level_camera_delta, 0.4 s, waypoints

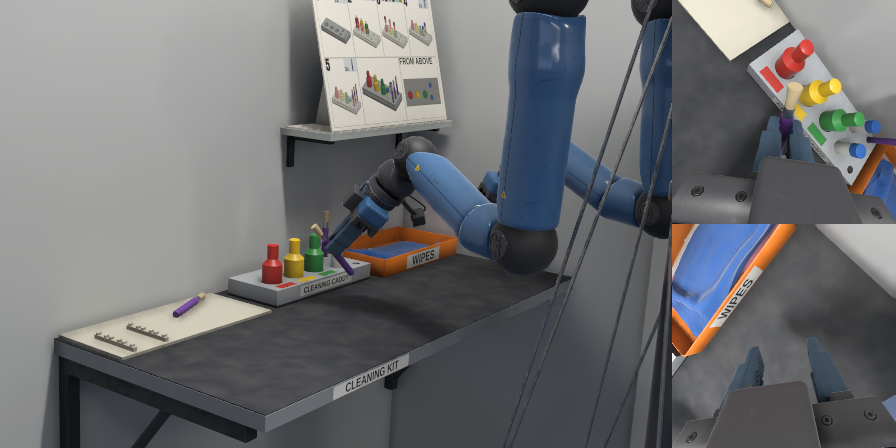R 329 420 1986, -33 91 26, 92 24 31, 50. L 18 405 1724, -58 77 25, 0 -30 95, 12. Base. Camera 517, 1 21 98, 100 -5 0

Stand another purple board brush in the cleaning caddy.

R500500500 L553497578495528541488 B500500500
